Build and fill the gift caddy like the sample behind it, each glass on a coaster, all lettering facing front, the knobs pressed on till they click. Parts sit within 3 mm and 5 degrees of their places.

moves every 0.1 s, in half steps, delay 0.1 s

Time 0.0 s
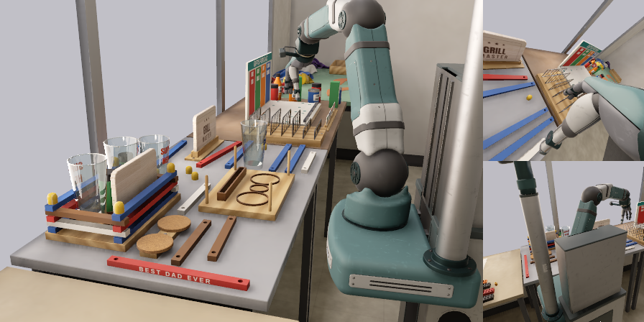C519 R543573639500600500483500599096t515488623i521606624m504606625e566510525

hold
Rm500498500
Ri498500500m500481499
Ri496500500m500456485
Ri495500500m501444462
Rm502458456
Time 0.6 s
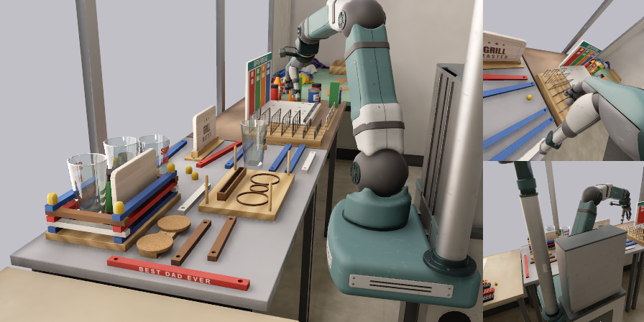C519 R543573639500600500483500599081t515488623i518606624m504562610e566510525

Ri498500500m502481468
hold
Rm501498493
Rm500500495
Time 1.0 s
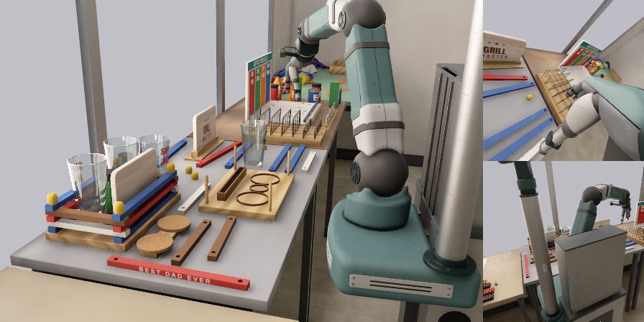C519 R543573639500600500483500599072t515488623i516605624m506543577e566510525

R500496500
R500484500e500484500
R500470500e500468500
R500458500e500458500
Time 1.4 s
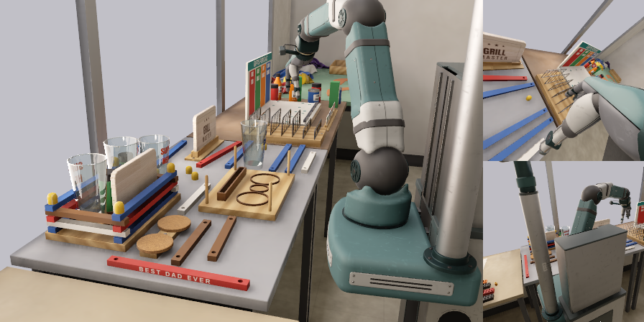C519 R543568639500600500483500599072t515488623i516605624m506544574e566507525

R500450500e500458500
R500450500e500458500
R500456500e500458500
R500458500e500458500
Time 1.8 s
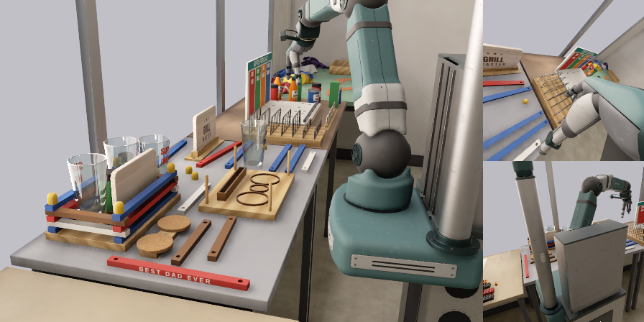C519 R543558639500600500483500599072t515488623i516605624m506544574e566498525

R500460500e500458500
R500460500e500458500
R500458500e500458500
R500458500e500458500
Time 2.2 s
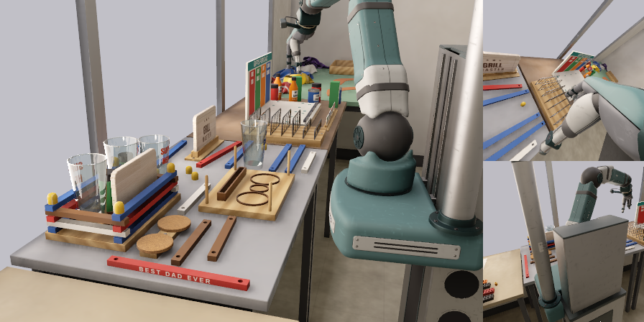C519 R543548639500600500483500599072t515488623i516605624m506544574e566488525

R499460498e500458500
R499470498e500458500
R500484500e500472500
hold
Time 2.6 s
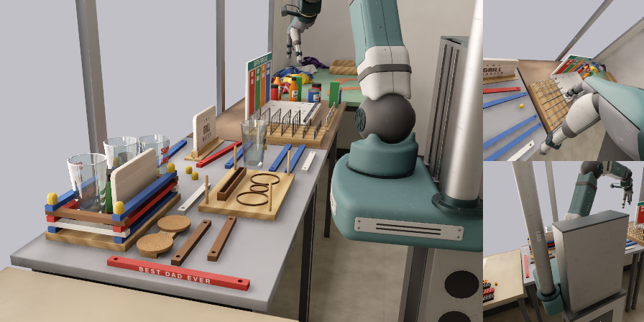C519 R543543639500600500483500599072t515488623i516605624m506544574e566480525

hold
hold
hold
R501502497
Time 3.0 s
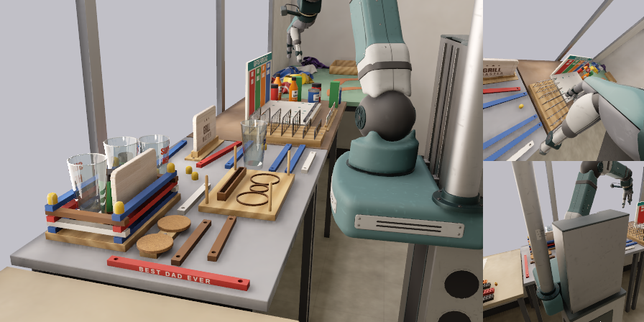C519 R543543639500600500483500599072t515488623i516605624m506544574e566480525

R505522484500508504500
R508544468500516512500
R511564455501522518500
R514578447502526520500
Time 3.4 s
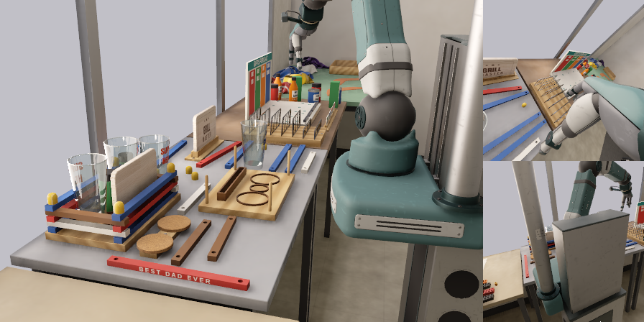C519 R544552633492600501494499600072t515488623i516605624m506544574e567478520

R516582443500528521500
R516582443500528521500
R514582444500528521500
R514578447500526521500t500505501i499495501
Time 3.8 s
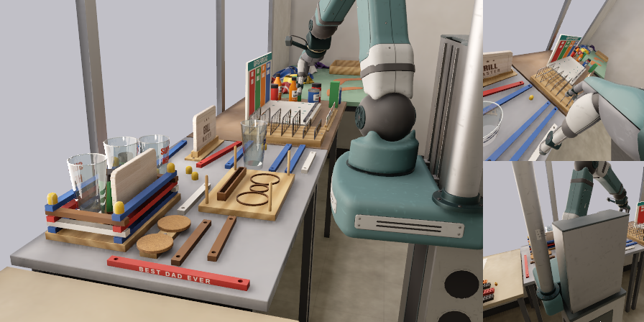C519 R547570621477597505515499599072t515488623i516605624m506544574e569476514

R512564456500522516500t500512501i499489501
R509546467501514511500t500513501i500487501
R505524484501508506500t500513500i500487500
R502506495t500512500i500487500
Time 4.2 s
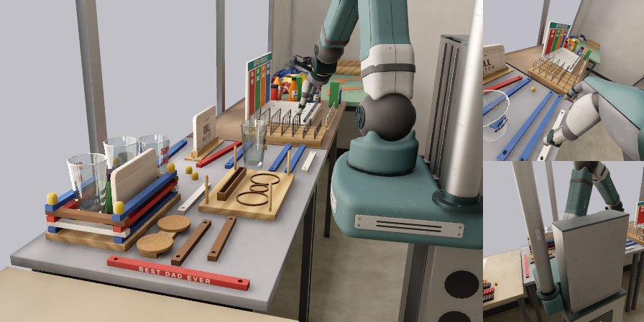C519 R548581614469595509527500596051t515501624i515591625m506544574e569475514

Rt500513500i500487500
Rt500513500i500487500
Rt500512500i500488500
Rt500510500i500495500
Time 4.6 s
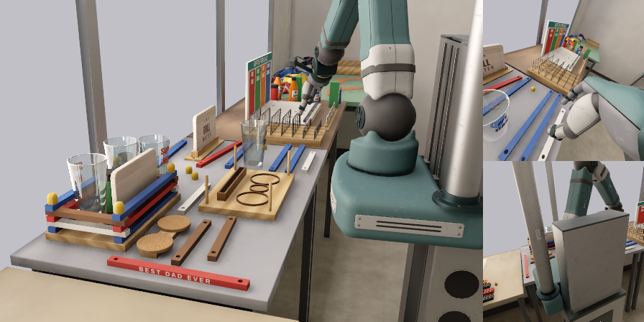C519 R548581614469595509527500596026t515518624i515574625m506544574e569475513

Rt500507500i500495500 B499500504
Rt500501500i500495500 B498500510
Rt501512497i502482496m500500497 B496500517
Rt500506499i500494499m500500499 B494500524
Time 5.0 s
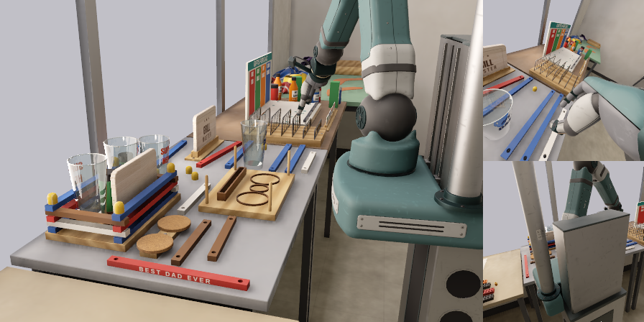C519 R545581613469595508524500597017t515524624i516567625m506544574e569475513

R500500500t501517496i502486496m500500498 B493500531
Rt500495501i499509502m500500502 B491500537
B490500542
Rt499490502 B488499548
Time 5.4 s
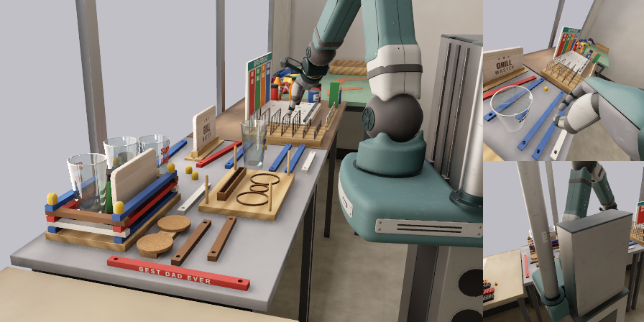C519 R535581607468595505514500599012t516528623i516566625m506544574e570475510

R499500498 B487499554
B486499558
B485499562
B484499567
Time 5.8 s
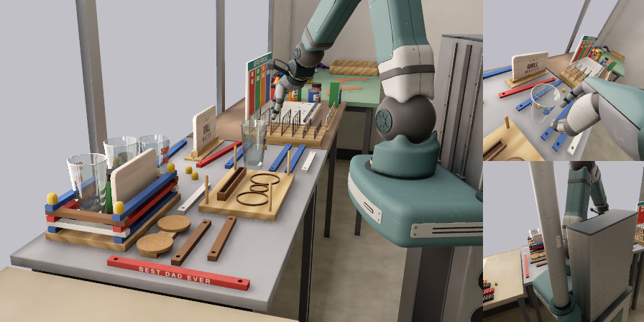C519 R520581595468595499496500600018t515524624i516570625m506544574e571475506

B483499571
B482499575
B482498578
R497500499 B481498581
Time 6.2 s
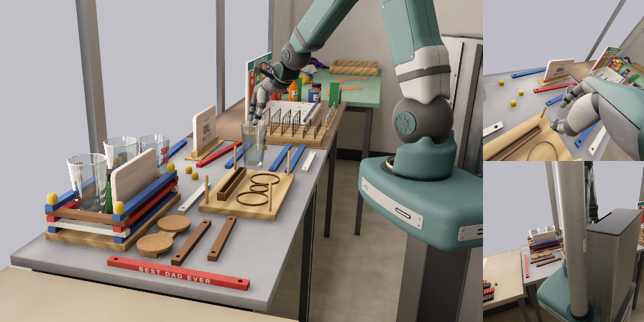C519 R503581573469595490470500595018t515524624i516570625m506544574e574475501

B480498581
B480498581
B480498583
B480498583
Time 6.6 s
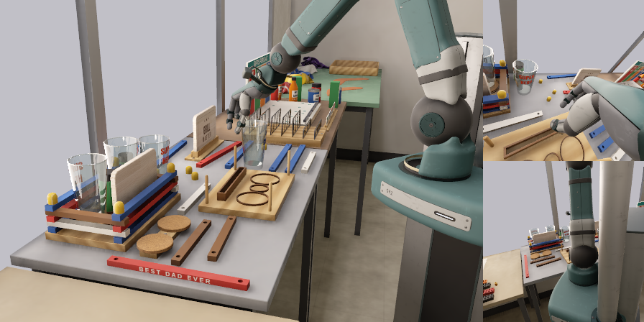C519 R493581551472595484450500587018t515524624i516570625m506544574e579475496

B480498582
B481498582
B481498581
B481498579
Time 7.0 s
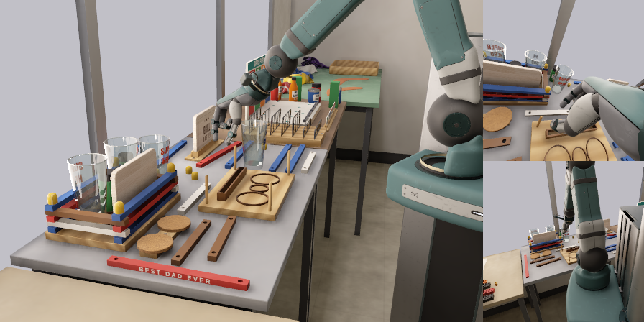C519 R487581524477595477430500571018t515524624i516570625m506544574e585475493

R500498500 B481498576
B482498574
R500500500 B484498570
B485498566
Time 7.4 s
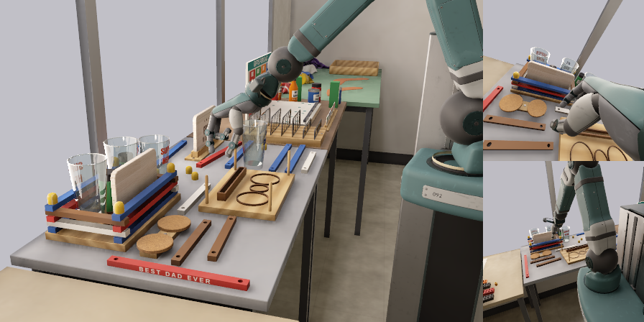C519 R489580500483595472415500553018t515524624i516570625m506544574e591475492

B485498562
B486498557
B488499552
B489499547
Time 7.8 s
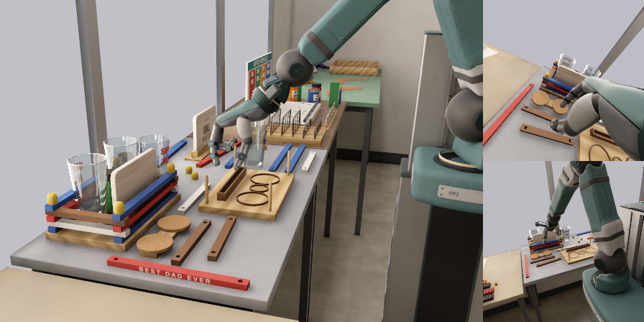C519 R493581482488595470407500537018t515524624i516570625m506544574e595475492

B490499543
B492499537
R500500500 B493499530
B495499524
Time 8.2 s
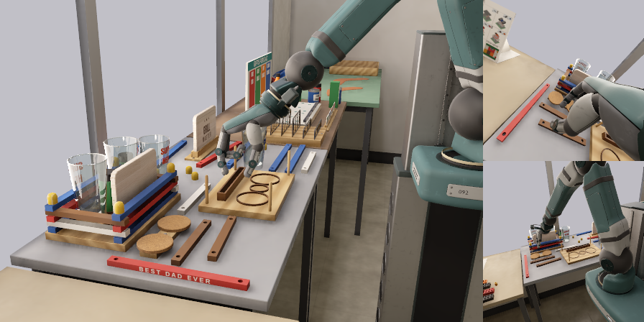C519 R498581470491595469404500527018t515524624i516570625m506544574e598475492

R498500501 B496499517
R498500501 B498499511
hold
hold
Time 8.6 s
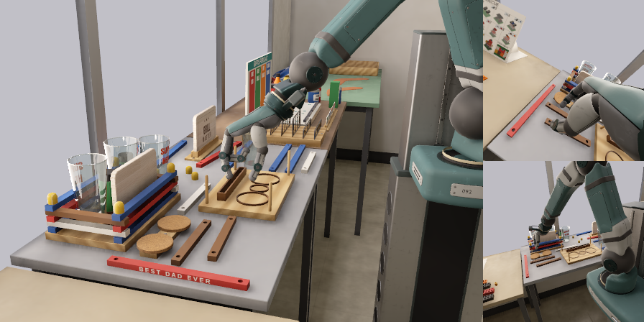C519 R499581468492595468403500524018t515524624i516570625m506544574e599475492

hold
hold
B500500500
B498500499
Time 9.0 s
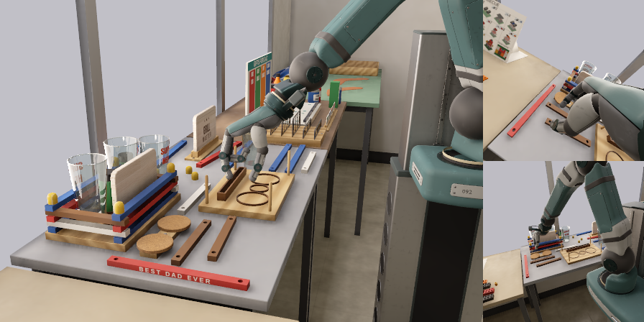C519 R499581467492595468403500524018t515524624i516570625m506544574e599475492

B493500499
B486500497
B479500494
B473500490
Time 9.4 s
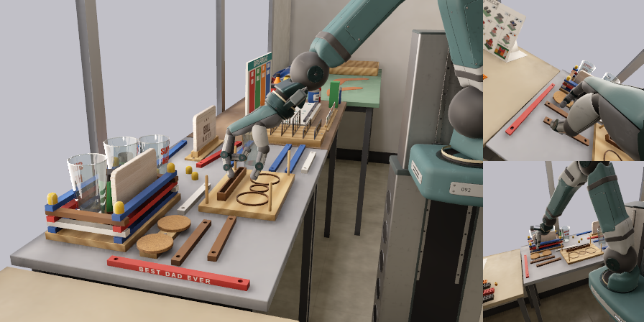C519 R501581474492595469403500523018t515524624i516570625m506544574e600475497

B467501488
B460501486
B454501487
B449502487
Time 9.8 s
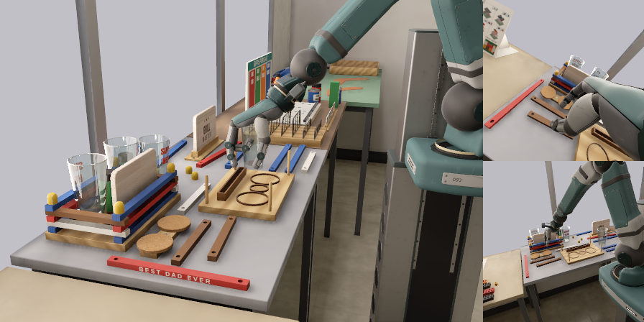C519 R503581495492595469403500525018t515524624i516570625m506544574e602475515

B445502487
B441502489
B437502489
B434502489
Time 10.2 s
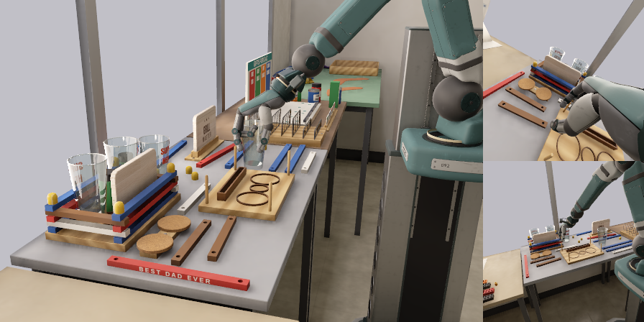C519 R507581525491595469404500529018t515524624i516570625m506544574e607475541

B431502490
B429502491
B428502491
B428502491
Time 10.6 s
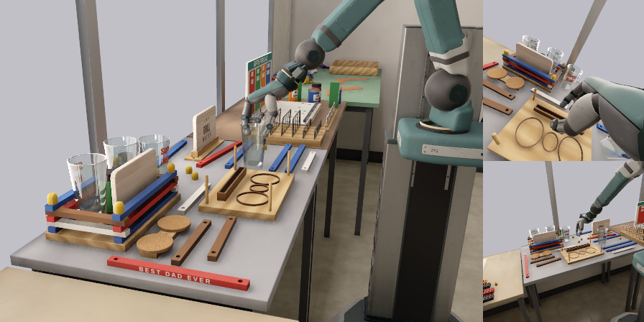C519 R513581561489595469405500532018t515524624i516570625m506544574e613475572

B428502492
B429501492
B430501492
B433501491
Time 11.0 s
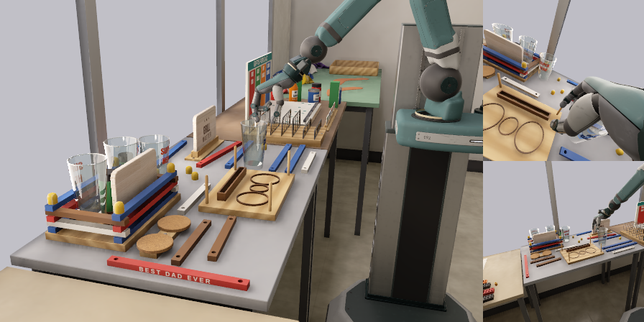C519 R519581590489595469406500535018t515524624i516570625m506544574e621475603

B435501492
B439501493
B443501493
B448501493
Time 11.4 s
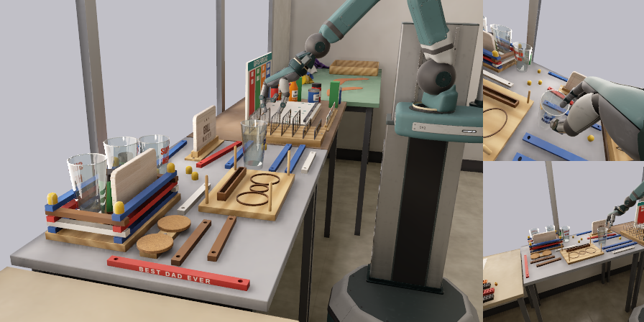C519 R527581623488595470407500537018t515524624i516570625m506544574e628475630

B453501494
B458501495
B464501496
B470501497
